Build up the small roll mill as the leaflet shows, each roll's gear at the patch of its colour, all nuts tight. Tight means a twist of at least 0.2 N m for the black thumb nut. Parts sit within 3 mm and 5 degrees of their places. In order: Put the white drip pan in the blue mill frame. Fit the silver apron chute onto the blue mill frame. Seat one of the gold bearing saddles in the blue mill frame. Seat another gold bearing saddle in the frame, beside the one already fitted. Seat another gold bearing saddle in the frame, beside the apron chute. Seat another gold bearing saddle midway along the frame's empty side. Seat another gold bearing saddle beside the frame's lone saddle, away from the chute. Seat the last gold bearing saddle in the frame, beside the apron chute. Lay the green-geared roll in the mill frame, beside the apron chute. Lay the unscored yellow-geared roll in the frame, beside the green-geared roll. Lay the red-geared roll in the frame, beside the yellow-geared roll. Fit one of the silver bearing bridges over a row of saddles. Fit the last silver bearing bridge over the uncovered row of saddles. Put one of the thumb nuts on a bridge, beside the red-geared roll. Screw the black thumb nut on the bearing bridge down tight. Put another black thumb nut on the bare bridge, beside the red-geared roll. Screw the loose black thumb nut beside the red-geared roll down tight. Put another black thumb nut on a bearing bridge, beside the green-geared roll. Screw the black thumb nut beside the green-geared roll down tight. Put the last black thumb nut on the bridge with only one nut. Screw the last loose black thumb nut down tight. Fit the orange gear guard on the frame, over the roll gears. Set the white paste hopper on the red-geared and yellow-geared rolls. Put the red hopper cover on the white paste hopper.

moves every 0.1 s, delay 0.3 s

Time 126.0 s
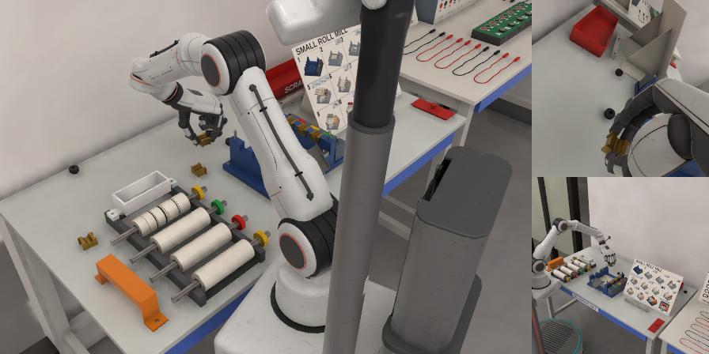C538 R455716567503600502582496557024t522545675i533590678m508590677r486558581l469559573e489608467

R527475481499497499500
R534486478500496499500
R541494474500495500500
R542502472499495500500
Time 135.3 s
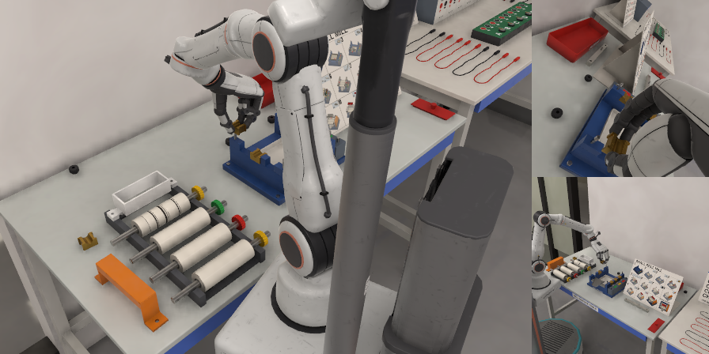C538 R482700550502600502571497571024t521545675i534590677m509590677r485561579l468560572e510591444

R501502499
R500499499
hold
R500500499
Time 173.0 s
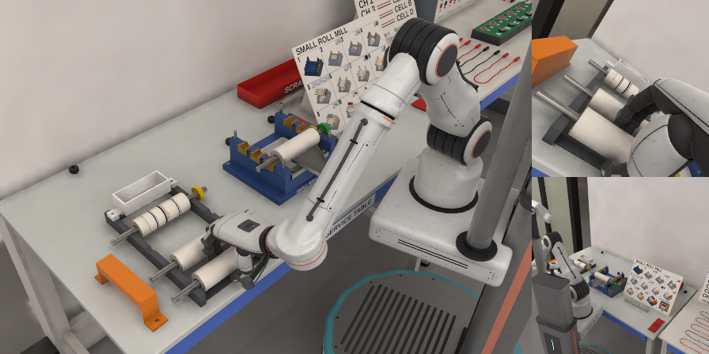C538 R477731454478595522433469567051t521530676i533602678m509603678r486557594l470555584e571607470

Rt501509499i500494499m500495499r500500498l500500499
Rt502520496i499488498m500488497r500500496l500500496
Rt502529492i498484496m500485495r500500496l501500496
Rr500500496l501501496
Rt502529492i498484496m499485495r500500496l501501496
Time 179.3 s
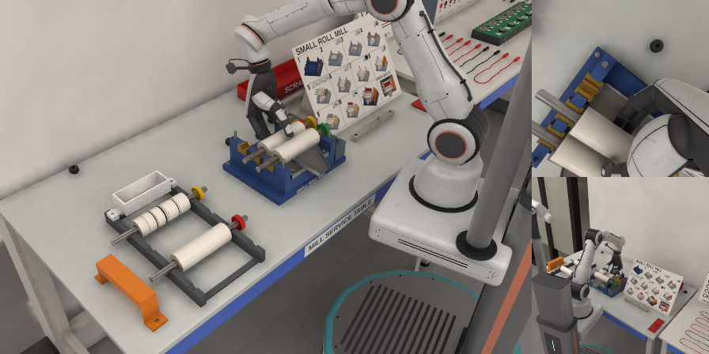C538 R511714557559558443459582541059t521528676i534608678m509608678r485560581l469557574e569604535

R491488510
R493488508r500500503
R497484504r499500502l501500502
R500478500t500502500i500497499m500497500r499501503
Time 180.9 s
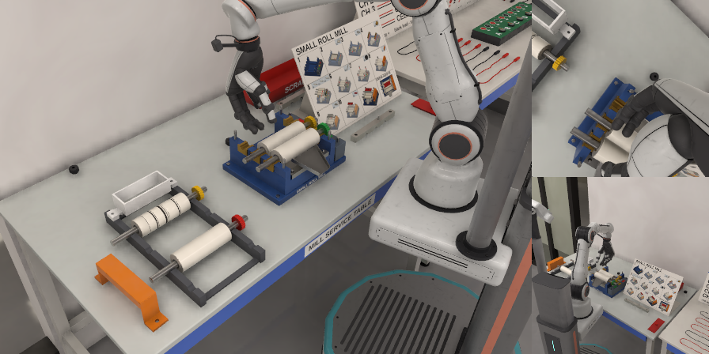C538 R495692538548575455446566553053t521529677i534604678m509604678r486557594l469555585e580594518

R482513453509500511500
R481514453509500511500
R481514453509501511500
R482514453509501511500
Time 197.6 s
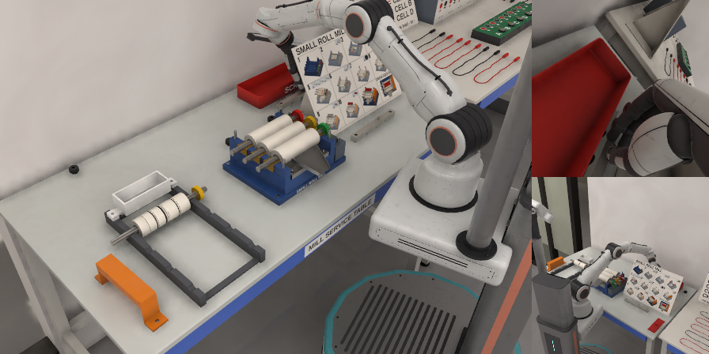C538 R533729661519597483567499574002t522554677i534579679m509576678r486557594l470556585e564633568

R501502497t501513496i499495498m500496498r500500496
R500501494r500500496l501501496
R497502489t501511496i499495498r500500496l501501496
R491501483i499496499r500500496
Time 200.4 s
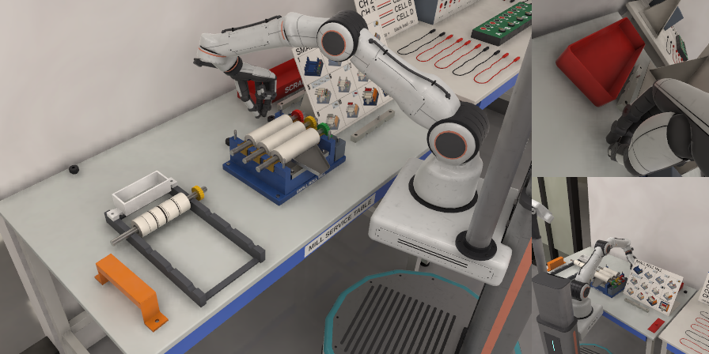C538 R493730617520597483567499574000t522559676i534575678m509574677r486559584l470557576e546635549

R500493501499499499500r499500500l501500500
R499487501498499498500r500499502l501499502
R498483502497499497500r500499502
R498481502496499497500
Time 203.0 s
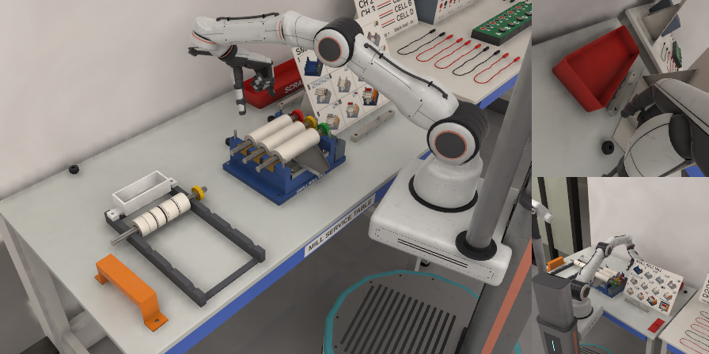C538 R493720618525594477566501575094t522488676i523647677m509561607r486556592l470555583e545639551

R509499507t500514502i500492501
R515499513t500516501i500489500
R519499518t499512500i499491499
R521499520500500499500t499510499i499495498
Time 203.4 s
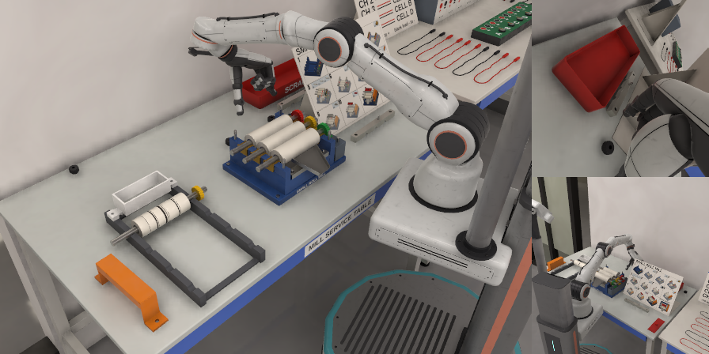C538 R493720619525594477566500575093t522488676i522643678m509562606r486557594l470556585e546639551

R521499520t500512500i500494499
R521499520t500513500i500489500
R520499519t500513500i500487500
R520499519t500510500i500487500
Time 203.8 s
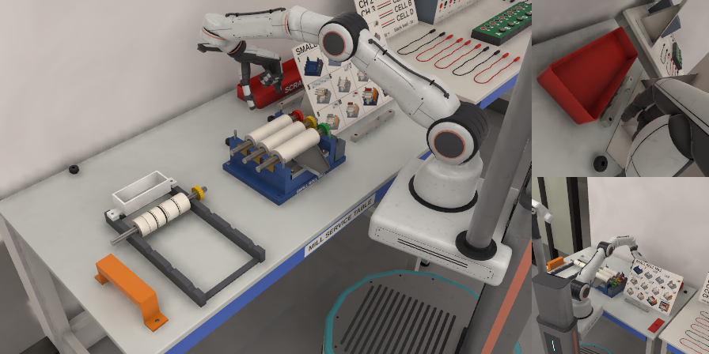C538 R501720627526594477566500575070t521505676i521631678m509562606r486557594l470556585e549637555

R520499519t500510500i500488500
R521498519t500509500i500488500
R521499519t500509500i500488500
R521499519t500509500i500488500
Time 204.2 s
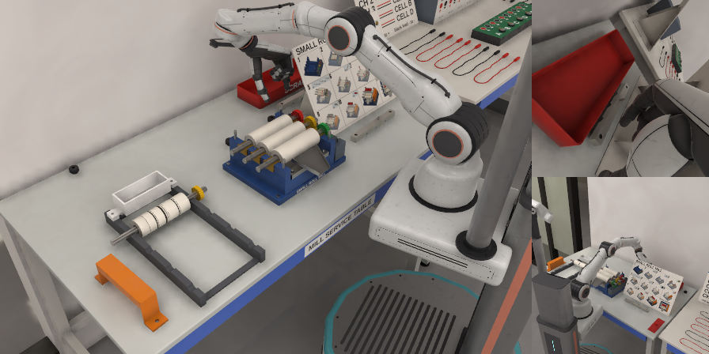C538 R510720636526594477566500575047t521520677i521616678m509562606r486557594l470556585e553635559

R520499519t500509500i500488500
R520498520t500510500i500488500
R520498520t500510500i500490500
R520499519t500508500i500495500
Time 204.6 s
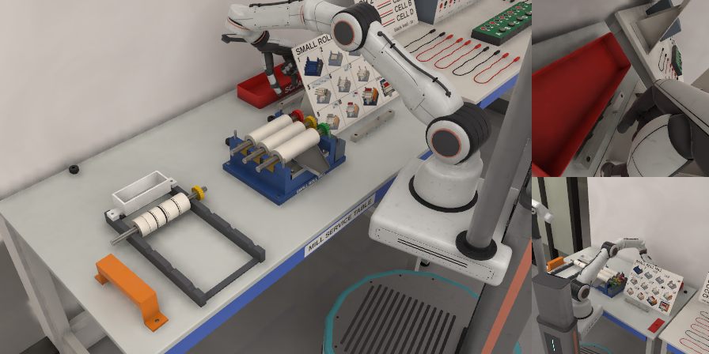C538 R519720644526594477566500575029t521531677i522601678m509561606r486557594l470556585e557634562

R521499519t500503500i500497500
R519499518i500498500
R517499515501501500500t500503499i500493499m500500498r500501498l500500498
R513499511t500502500i500499500m500501500r500501500l501500500
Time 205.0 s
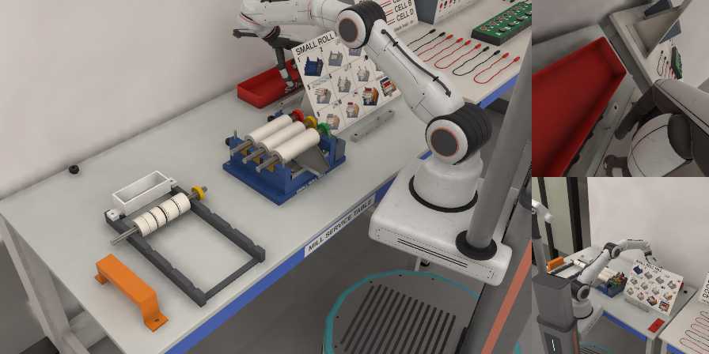C538 R527720653526594477566500575013t521542677i522591678m509561606r486557594l470556585e561635566

R507499506t500501500
Rm500500501r500500501l500500501
hold
hold
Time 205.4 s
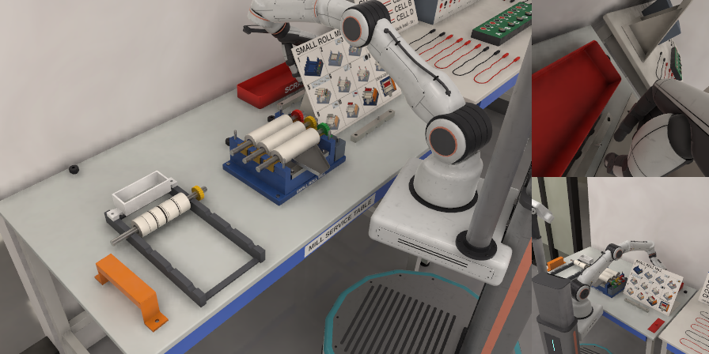C538 R533720660526594477566500575009t521544676i522587678m509562605r486557593l470556584e563636569

hold
hold
hold
hold
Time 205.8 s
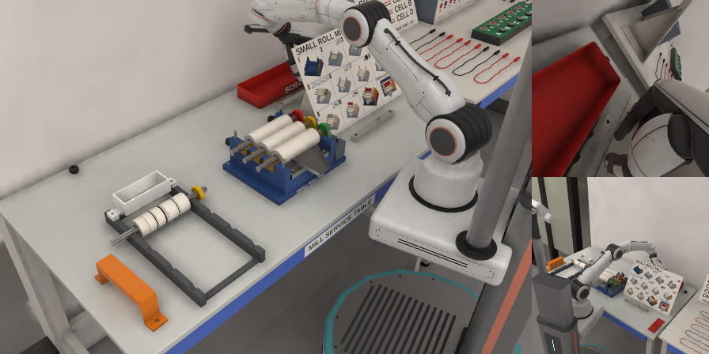C538 R533720660526594477566500575010t521544677i522589678m509562606r486557594l470556585e563636569

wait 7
R500499498
hold
hold
hold
R500506500t500504500i500496500
R500514501t500504499i500496499m500500499
R500519501500499499500t501512497i502488496m500500496r500500497l501500497
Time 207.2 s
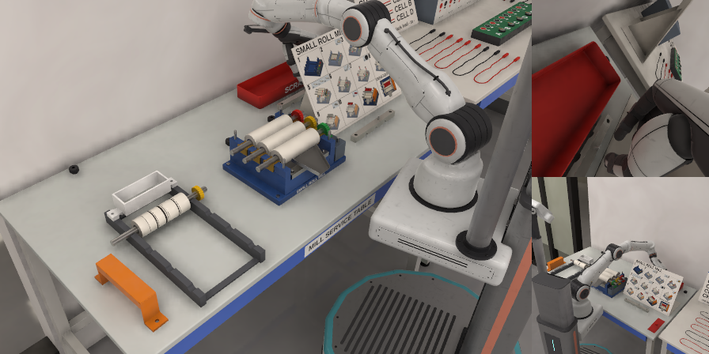C538 R533720660526594477566500575010t521544677i522589678m509562606r486557594l470556585e563635568

R500517500t500501500i500498500m499500500r500499500l501500500
R500513499t501508498i501492498m500500498r500500498l501500498
R501509499t501514496i502486496m500500496r500500496l500501497
R501504500t500498500i500501500m500500501r500500501l500500501
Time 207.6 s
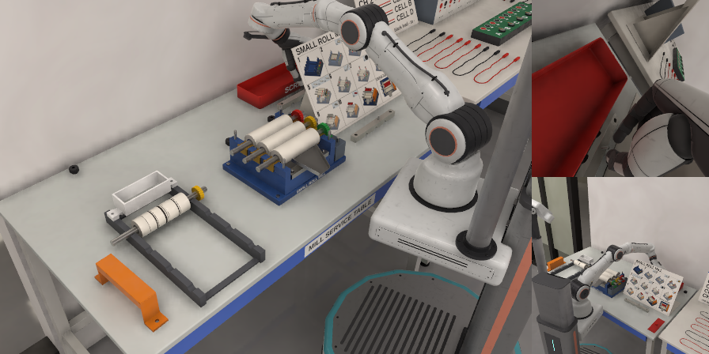C538 R533727660527593477566499576000t522552675i523580676m509562603r486557592l470556583e562639570

Rt499493503i498509503m500500503
Rt499492503i498511503m500500503r500500503l500500503
Ri499506502m500500501r500500501l500500501
Rt500502500i500499500
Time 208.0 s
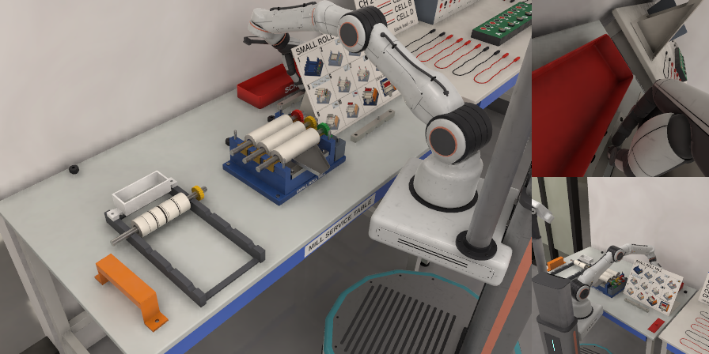C538 R533730660527594477566499576000t522551675i523580677m509562604r486557593l470556584e562640570

R501500498t501507500i501495500m500500501
Ri501494500
R501500498t501506500i501494500
Rt500501500i500494500
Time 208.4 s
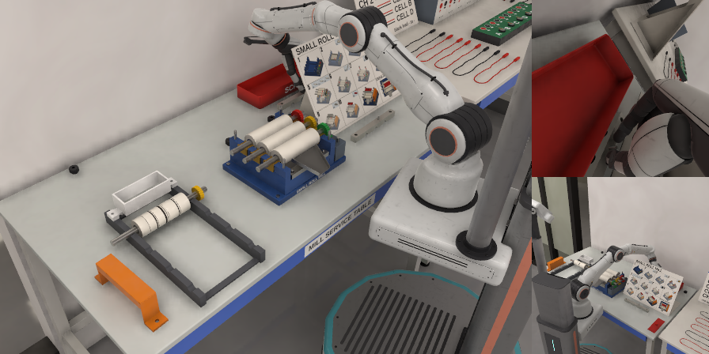C538 R533730661527594478566499576002t521550677i522584678m509562605r486557594l470556585e562640570

Rt500500499i500493499
Rt501507498i501494498m500500499
Rt502518494i503485494m500500496r499501497l500500497
Rt503528490i504478490m500499495r500500496l501500496
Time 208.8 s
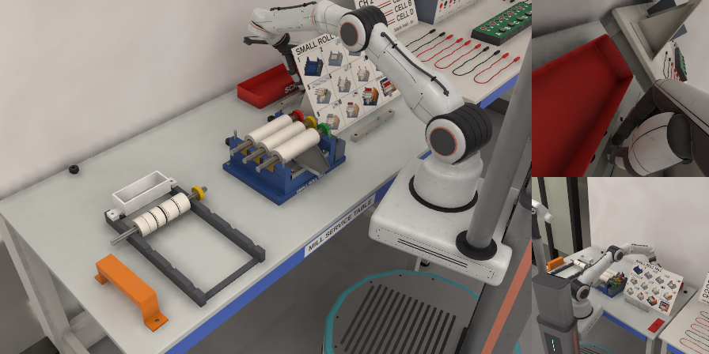C538 R533730660527594478566499576000t521552677i523578679m509562606r486557594l470556585e562639570

Rt503529489i504475489m500500495r500500496l501501496
R497500495t503529489m500500495r500500496l501501496
R492501490m500500496r500500496l501501496
R488501485t505518493i493489494m500500496r500501496
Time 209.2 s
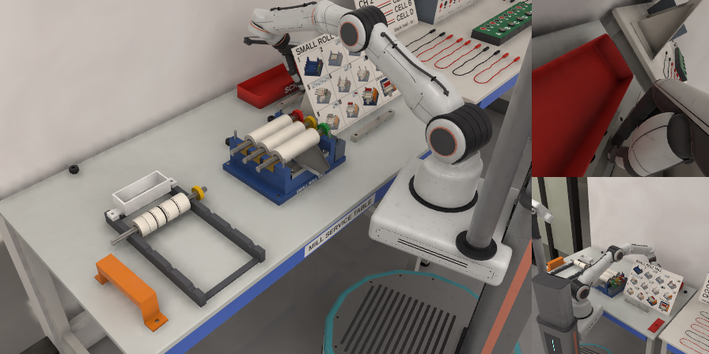C538 R533730660527594478566499576000t521554677i526575678m509561601r486557590l470556581e562639570

R485498483t506509497i494494497m500500496r500501496l500501497
R483498482t507508497i496492496m500500496r500501496l500501497
R482499481i501488494m500500496r499501496l500501497
R483499481t513510497m500500496r499501497l500501497
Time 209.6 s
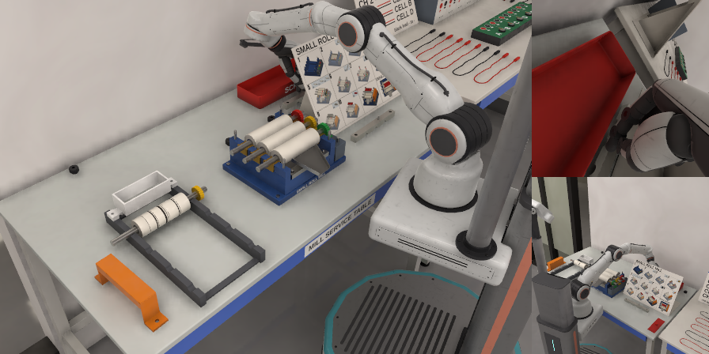C538 R528730655527594478566499576000t512573670i527563673m509562596r486558585l470557577e560638567

R482499480t511510496m500500496r499501498
R483499481t510504499i498496498m500501496r500501496l500501497
R483499481t507496502i497503502m500501496l500501497
R483499482t507489504i497510504m500501496r500501496l499501497
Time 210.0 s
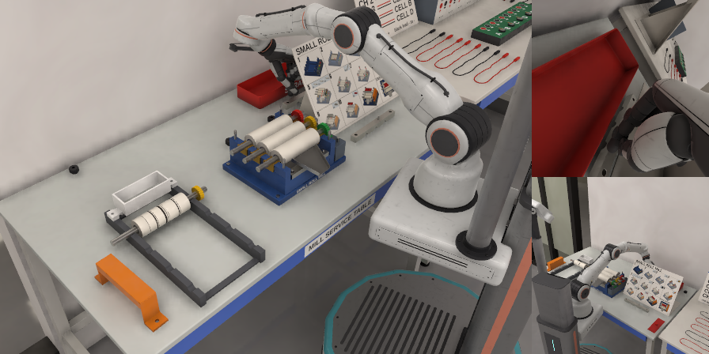C538 R520730647527594478566499576000t514573670i529561673m509563592r486558581l469559573e556638564

R482500481t508488505i499511505r500503500l500501500
R483500481t508489504m500499503r500501503l501499503
R483499481t507489504i500510505m500498506r500500506l501498505
R483498481i501510504m500498506r500499506l501498505
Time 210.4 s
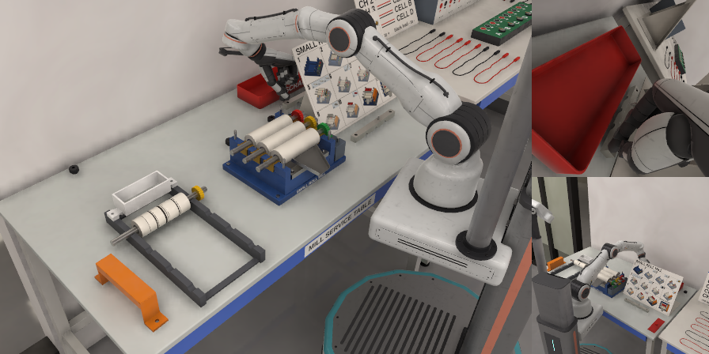C538 R512730639527594478565499576000t511570670i527563674m509565588r486560577l468560570e552639560

R483499481t506490503m500499504r500499504l501498504
R483499481t506493503i501508503m500500503
R483499482t505493503r500499501
R482499482499500501500t505493503i501508502
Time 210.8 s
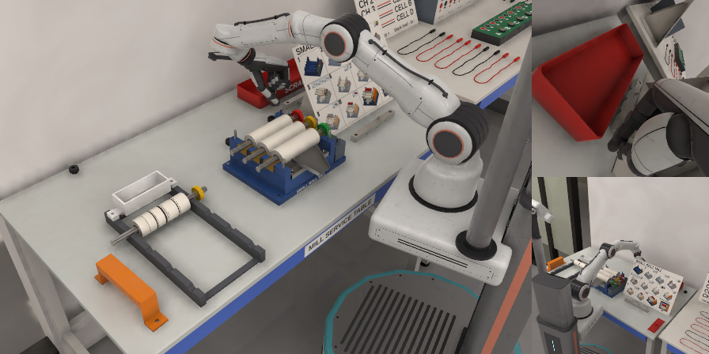C538 R504730631527594478565499576000t512568670i528565676m509562594r486559584l469558576e549640557

R483500482i501509503r499500501
R486499484t504492502l501500501
R488499486i502509503
R494499492i501505502
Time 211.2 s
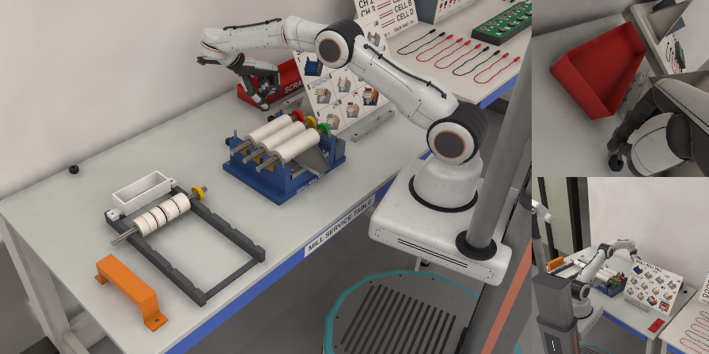C538 R496730623527594477566500575000t512568670i528565675m509563596r486558585l469557577e545643554

hold
Rt503509498i501490497m500500501
Rt504520494i501479491m500500499r500500499l500501499
R502499501i500476489m500500498r500501498l500501498
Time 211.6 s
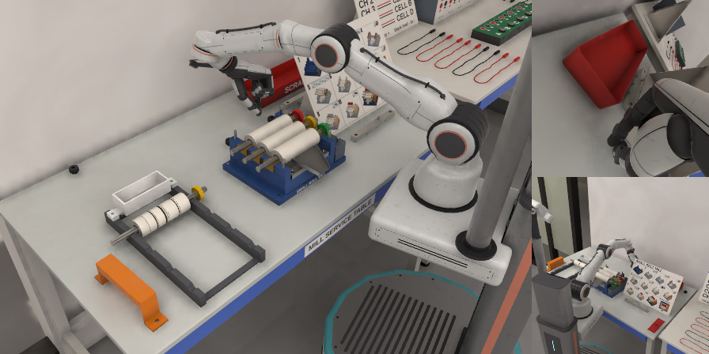C538 R493730619527594477565500576000t516560672i530574679m509563596r486559586l470557578e543644552

R508496506498498502500t503509497i497490495m500499500r501500500l501500500
R516493511496495504500t502484503i497515504m500499506r500500503l501498504
R523491516495494505500t500473504i501524506m500499508r499501506l500499505
R526490519494493505500t500472505i499528507m500500509r499501505l500500505
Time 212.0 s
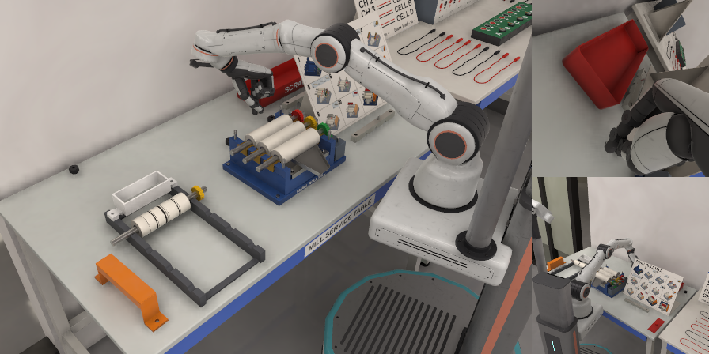C538 R494730620526594476564502576000t512572669i527561674m509562595r486559585l469558577e544642552

R525492519494492505500t501478504i500520505r500500503l500500502
R524494518494493505500t504492502i499509501r500499502l501500502
R523498517495493505500t505498502i498504500
R522499517495494505500i497502499r500499502l501500502
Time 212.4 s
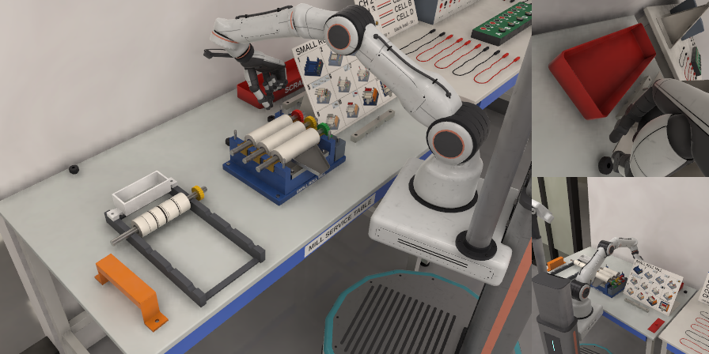C538 R504727628522593470555513582008t513545674i529587680m509562605r485560591l469556582e553631555

R520500514496495504500t503501501l501499501
R516500512497496503500i498500499r500499501
R509500506499497502500i498500499r500499501
R503499502500499501500t501501500i497500499
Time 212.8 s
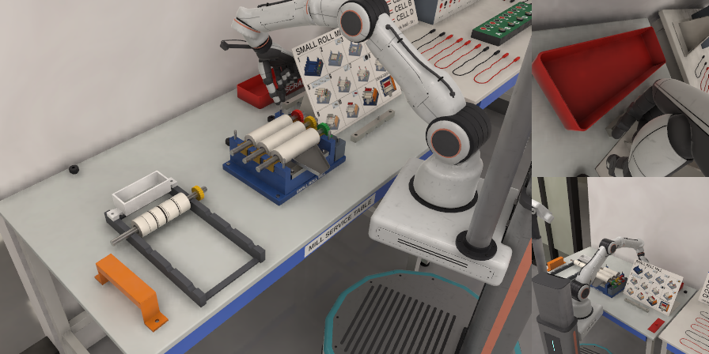C538 R513726635519591464546524585012t518543676i526590680m509562606r486558593l470556584e561626559

Rt501500501
Ri499500500
R501500499t501500501i499500500
R501503499t501501500
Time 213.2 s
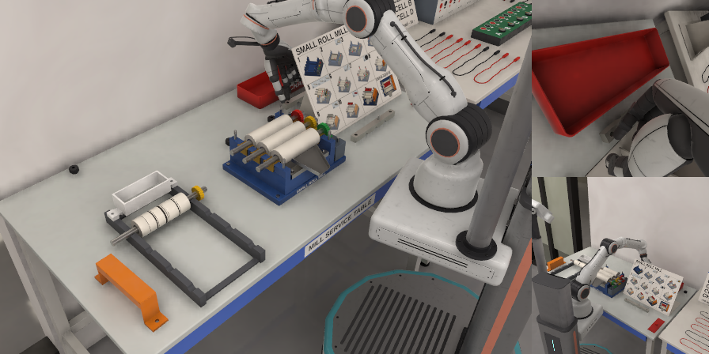C538 R515727636518591463544526586011t520543676i523590678m509562606r486557594l470555584e562625559

R501506499t501501500
R501507498i499499500
R501506498
R497504495i499500500
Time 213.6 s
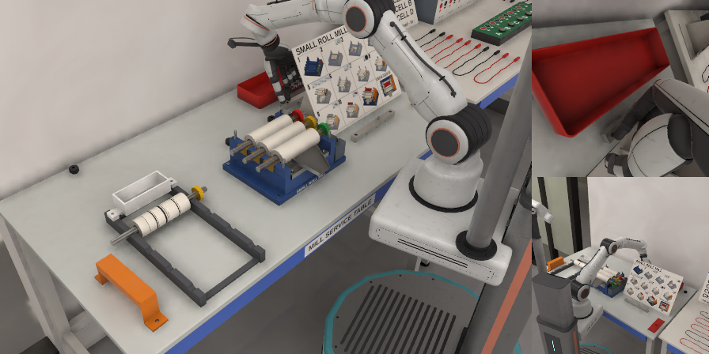C538 R515728636519591463544526586011t521544677i523590678m509562606r486557594l470555584e562625560

R493503491500500500500
R490502489
R489502488
R490503489
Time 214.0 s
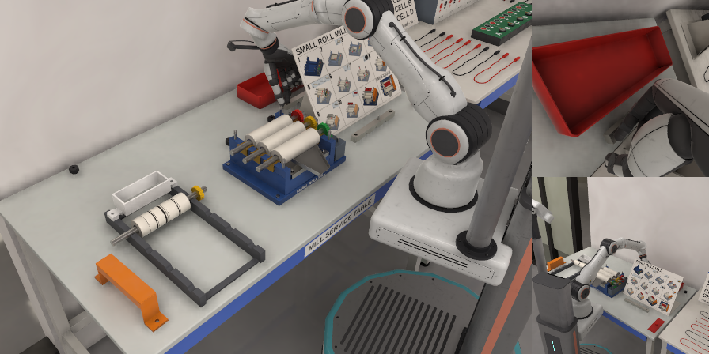C538 R514729635519591464544525586010t521544677i522589678m509562606r486557594l470555584e561626559

R491503491
R495502493i500500499
R498502496i500501500
Rm499500500
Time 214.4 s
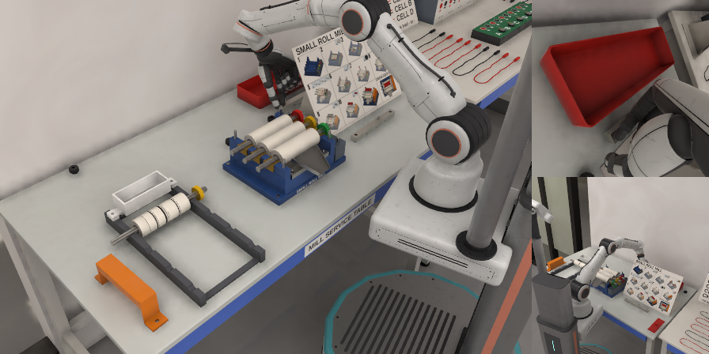C538 R509730632519592464544524586010t521544677i522589678m509562606r486557594l470555584e559626558

hold
R499502497i501501500
R494502493
R487502488
R484502485m499500499
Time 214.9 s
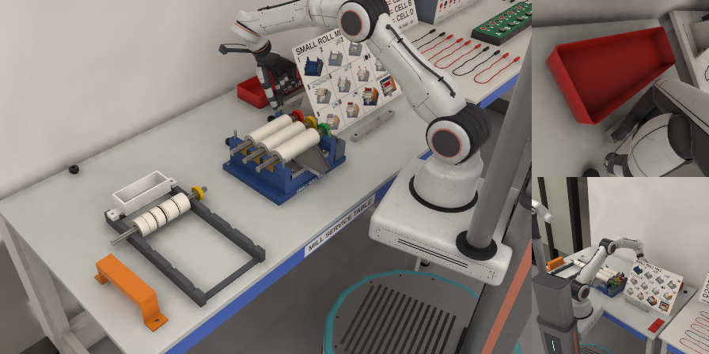C538 R509730631519591464544525586011t521544677i522589678m508562606r486557594l470555584e559627557

R483502484
R482502483i500501501
R483503483m499499500
R482503483m498499500
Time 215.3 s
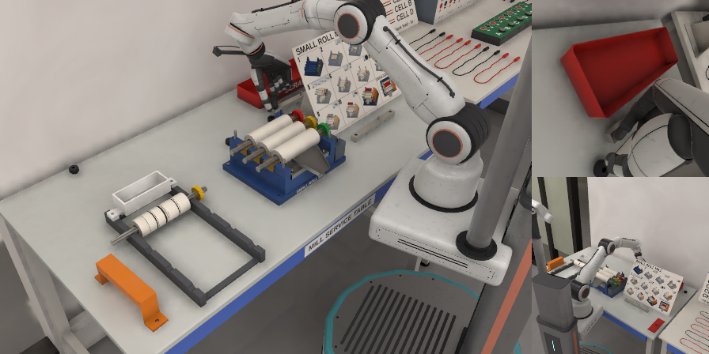C538 R502730626519592465544524586011t521544677i523589678m508562606r486557594l470555584e556628555

R483503483
R483503482i501500500
R483503482
R483503482m498500499
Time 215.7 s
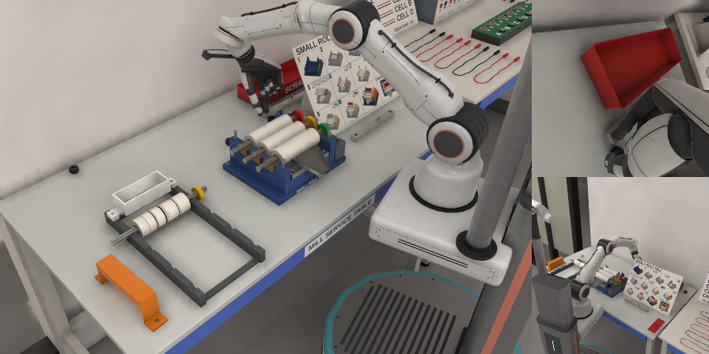C538 R495729620519592465544524587010t521544677i523589678m506562606r486557594l470555584e552630553

R483503483i501502500
R484503483
R483503482m498500500
R484503481i500504501m498500500
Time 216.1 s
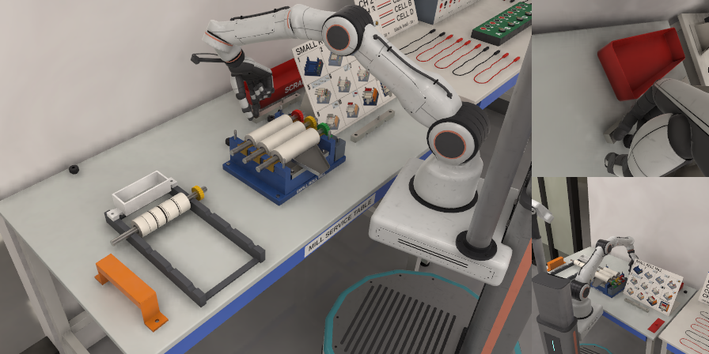C538 R487729613519592465544524587010t521544677i524587678m505562606r486557594l470555584e548633550

R484503481m497499500
R484503482
R483503482i500504501m497499499
R484503482i499505501
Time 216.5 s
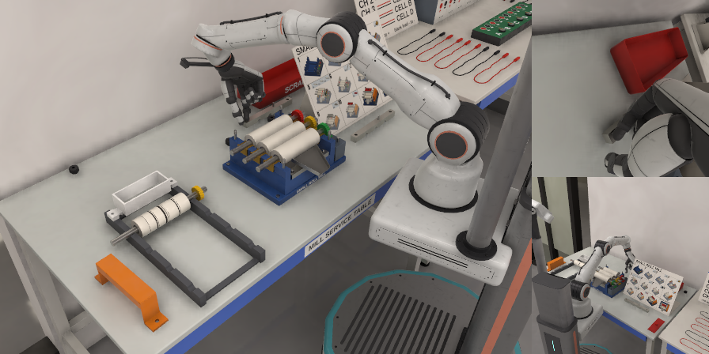C538 R480729606519592465544524587010t521544677i526588678m504563606r486557594l470555584e545636548

R484503481i498505501
R486504483i497506501
R487504485i496506500
R493503490i495506500
